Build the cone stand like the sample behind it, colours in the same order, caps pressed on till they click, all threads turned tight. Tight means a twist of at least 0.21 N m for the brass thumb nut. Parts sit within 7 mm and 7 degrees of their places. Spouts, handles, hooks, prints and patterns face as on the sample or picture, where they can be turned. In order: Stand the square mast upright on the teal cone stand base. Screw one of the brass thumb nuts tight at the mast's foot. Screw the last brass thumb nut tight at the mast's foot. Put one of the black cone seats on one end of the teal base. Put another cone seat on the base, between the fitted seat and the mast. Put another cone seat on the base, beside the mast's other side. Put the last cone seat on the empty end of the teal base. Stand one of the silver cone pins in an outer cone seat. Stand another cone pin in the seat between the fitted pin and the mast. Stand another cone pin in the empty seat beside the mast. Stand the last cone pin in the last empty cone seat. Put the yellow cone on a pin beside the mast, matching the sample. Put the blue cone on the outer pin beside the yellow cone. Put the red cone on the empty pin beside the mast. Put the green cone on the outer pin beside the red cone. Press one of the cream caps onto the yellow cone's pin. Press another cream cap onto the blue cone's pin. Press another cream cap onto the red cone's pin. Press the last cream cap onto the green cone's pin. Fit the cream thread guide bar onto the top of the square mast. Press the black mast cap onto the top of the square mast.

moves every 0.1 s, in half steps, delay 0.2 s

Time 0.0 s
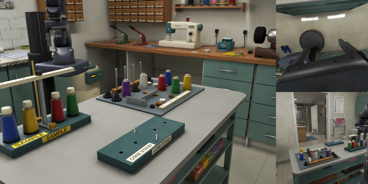C518 R388547616499600500460500408110e372461694

hold
R507490503500498500500
R518476506500496498460
R544468514499488494460
R577468523495478489460
R599476530494470485460
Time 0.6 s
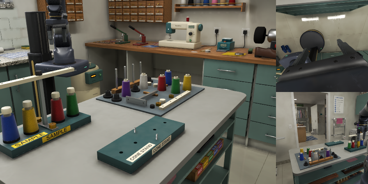C518 R393543617501600500464500407092e372460696

R608486532496464482460
R611494534497460480460
R611496534498456476465
R607498535500454475500
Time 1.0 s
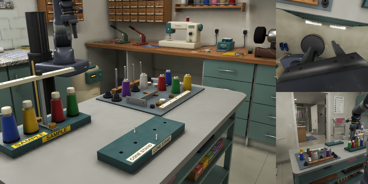C518 R416540624514599499490500401056e374460699

R607498537502450475500
R607498537504450474500
R605496537508450473500
R603496538511450475500
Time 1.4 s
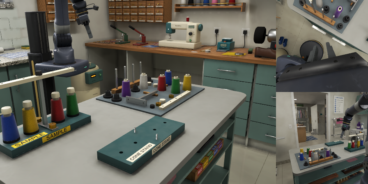C518 R436539631529596506522500402030e377460698

R603496538513450476500
R604498540513450478500
R600496541516452480500
R600496541516454482500
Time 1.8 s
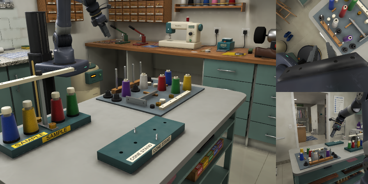C518 R460538639539588527556501417030e386464689

R602498540516454482500
R600502541517458486500
R595506538516466490500
R581514532512474491500
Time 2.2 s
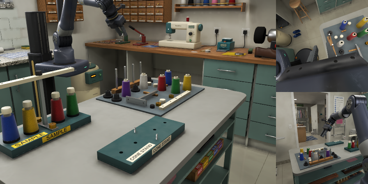C518 R482538648536578551582500442030e401473679

R564520526509480494500
R541522517507488496500
R521522510503494497500
R507516504
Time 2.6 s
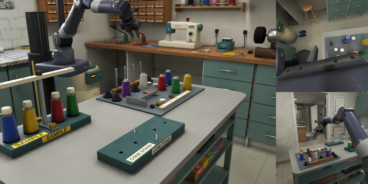C518 R499542654528572563591501459030e417487671

R502506501
hold
hold
hold
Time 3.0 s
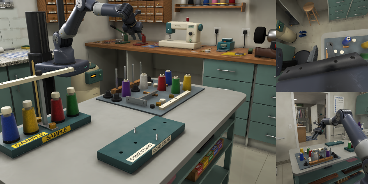C518 R501545655528571564592500460030e421490670

hold
R496498501
R494496501
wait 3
R498498500 B500499500
B501495499
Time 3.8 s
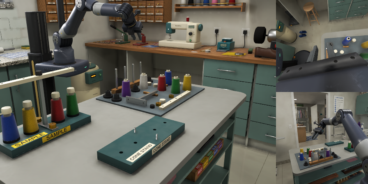C518 R501544655528571564592500460030e420490670

B502489498
B503483497
B503478497
B504473496
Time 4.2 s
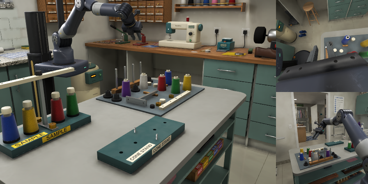C518 R500544651528571564592500460030e420490668

B505468495
B505463494
B506459494
B507455493
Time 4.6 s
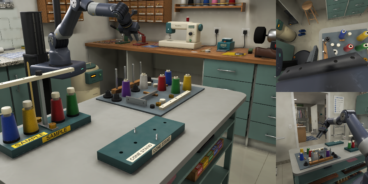C518 R496544637529571564591500459030e416490656

B508451492
B508447492
B508443492
B509439491
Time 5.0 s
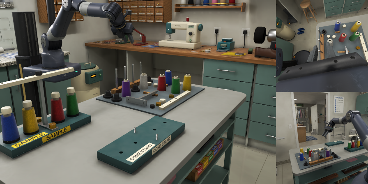C518 R488544613530571563590500457030e409490635

B509437490
B510434489
B510433489
B510431489
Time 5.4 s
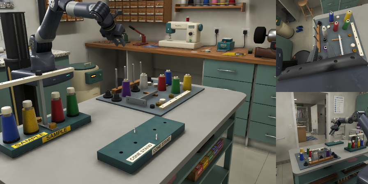C518 R478544583532571562589500454030e400490608

B510428489
B510429489
B511428489
B511427489
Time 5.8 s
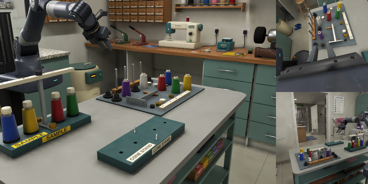C518 R463544544535571561587500451030e384490569

B511429489
B510428489
B510429489
B510430489
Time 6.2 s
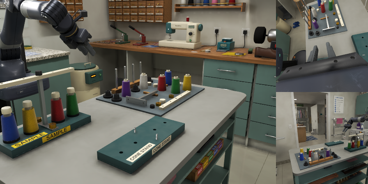C518 R450544514536571560585500448030e374490545

B510433489
B510435490
B509438491
B508442491
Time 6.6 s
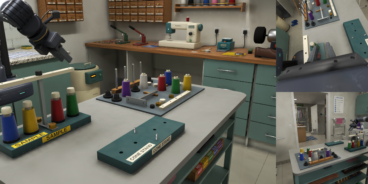C518 R434544481538571559584500445030e359490514

B508445491
B508448492
B508452493
B507457493
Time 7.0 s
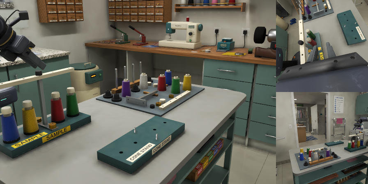C518 R421544454540571558582500443030e346490488

B506461494
B505465495
B504470495
B504475496
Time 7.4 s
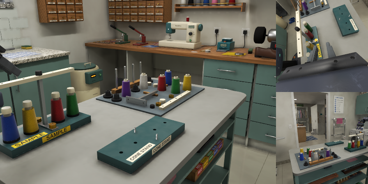C518 R410544432541571557581500441030e334490466

B503480497
B502485498
B501491498
B501496499
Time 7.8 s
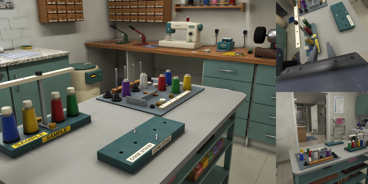C518 R404544423542571556580500440030e329490457

B500497503
B500495509
B500491515
B500486522
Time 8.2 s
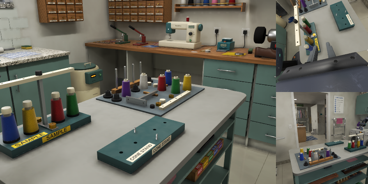C518 R404544423541571557581500441030e329490456

B500482529
B500478535
B501474541
B501471547
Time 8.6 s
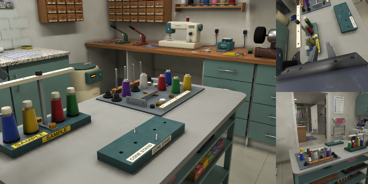C518 R408544428536571560586500448030e330490454

B501468552
B501465556
B502461562
B502459566
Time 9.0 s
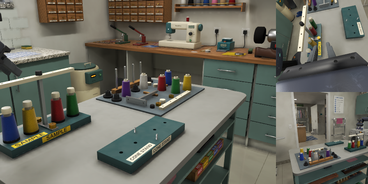C518 R412544437528571564592500460030e331490453

B502456570
B502454574
B503452577
B503451578
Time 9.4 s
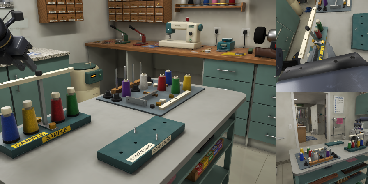C518 R417544451514571569598500480030e334490450

B503450580
B503449582
B503448584
B503448583
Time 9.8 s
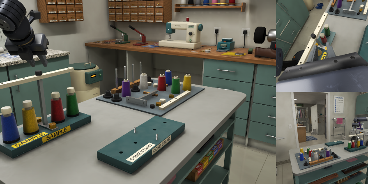C518 R418544469497571570600500505030e338490447

B504449582
B504449582
B503451580
B502451578
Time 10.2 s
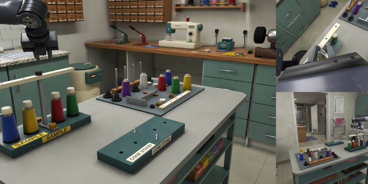C518 R415544489477571566594500533030e345490446

B502453575
B503453575
B503456570
B502459567
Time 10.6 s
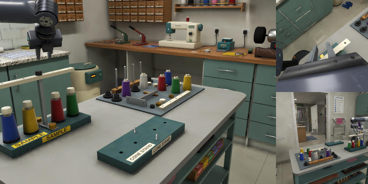C518 R408544503464571560586500552030e348490446

B502461563
B501464558
B501467553
B501471547
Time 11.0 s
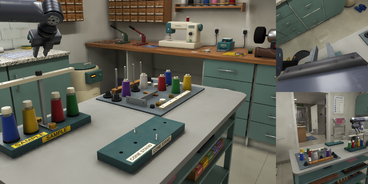C518 R400544515452571552574500568030e352490447

B501474541
B500478535
B500482529
B500486522
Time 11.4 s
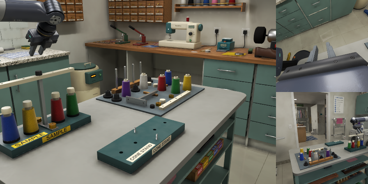C518 R393544522446571544563500577030e355490448

B500490516
B500495509
B500497504
B500495501
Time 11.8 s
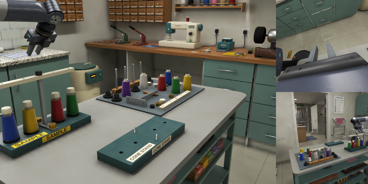C518 R389544524443571541558500581030e356490449

B500489500
B500482499
B499475500
B499468500
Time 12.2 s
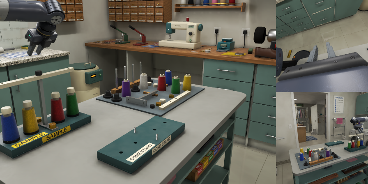C518 R391544523443571541558500581030e358490448

B499462500
B499457500
B499452500
B499446500
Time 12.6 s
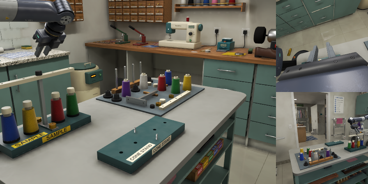C518 R403544514443571541558500581030e369490439

B499443500
B499438500
B499435500
B499432500
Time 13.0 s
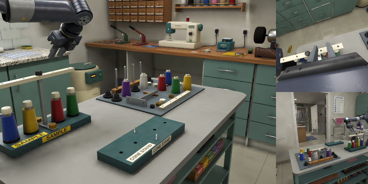C518 R426544497443571541558500581030e393490422

B499431500
B498430500
B498428500
B499429500
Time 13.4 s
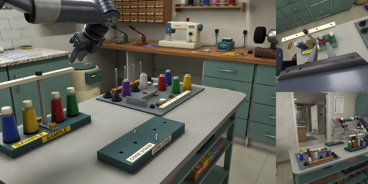C518 R447544481443571541558500581030e411490408

B499430500
B499432500
B499434500
B499435500
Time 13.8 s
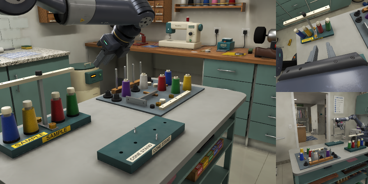C518 R472544462443571541558500581030e437490389

B498440500
B498444500
B499448500
B500453500
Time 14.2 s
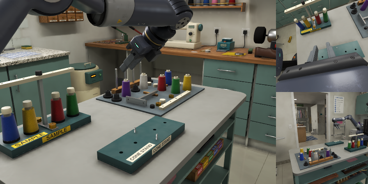C518 R495544446443571541558500581030e460490372

B499457500
B499463500
B499470500
B500477500
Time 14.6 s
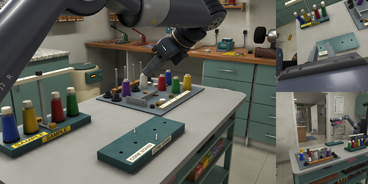C518 R511544434443571541558500581030e477490359

B500484500
B500490501
hold
hold
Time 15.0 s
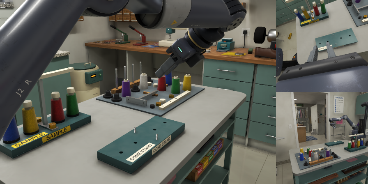C518 R519544428443571541558500581030e486490352

hold
hold
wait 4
B500498502
B500495507
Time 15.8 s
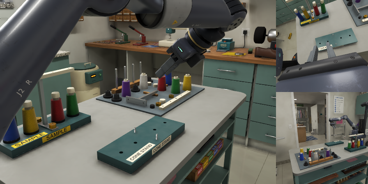C518 R518544428443571541558500581030e486490352

B500491513
B500487520
B500484526
B501480533
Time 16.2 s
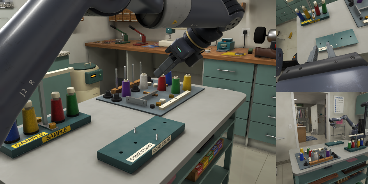C518 R517544429442571539556500583030e486490352

B501475539
B501472544
B501468550
B502465555
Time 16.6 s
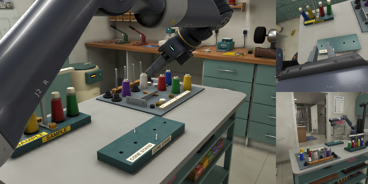C518 R509544434437571531545500589030e489490354

B502462560
B502460565
B502457569
B503455571
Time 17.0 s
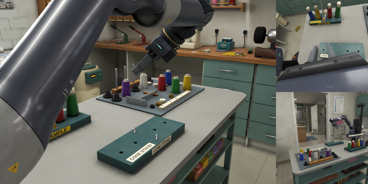C518 R498544438433571521530500595030e491490356

B504451576
B503451578
B503450580
B504449581
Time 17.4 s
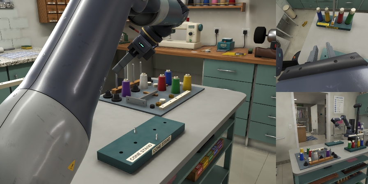C518 R483544442430571506508500600030e494490360

B504448582
B504448583
B504448583
B504448583
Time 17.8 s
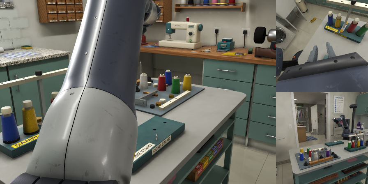C518 R465544441431571488483500598030e496490365

B503448583
B503450579
B503451577
B504452576
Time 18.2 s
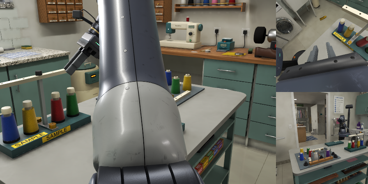C518 R447544436436571471458500591030e497490370

B503454574
B503457569
B502459565
B502462561
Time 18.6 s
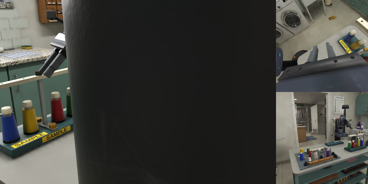C518 R432544427446571456437500578030e496490376

B502465555
B501469549
B501472544
B501476539
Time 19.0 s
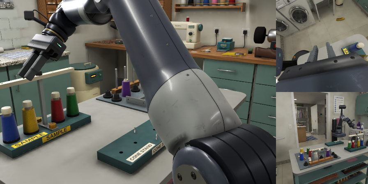C518 R423544420453571448426500567030e495490379

B501479533
B500484526
B500487520
B500492513
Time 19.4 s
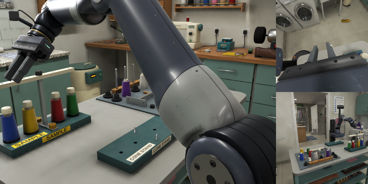C518 R418544413460571442418500557030e494490382

B500496507
B500497502
B500494500
B500488499
